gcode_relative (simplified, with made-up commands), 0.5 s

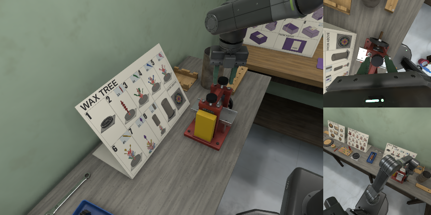R 470 -235 199, 0 0 -100, -91 -42 0, 44. Camera 326 355 626, 42 -59 -69, -84 -54 -5

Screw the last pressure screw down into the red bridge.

G91 G1 X-0.1 Y0.0 Z-0.4 A0.0 B0.1 C-3.4 S23.7
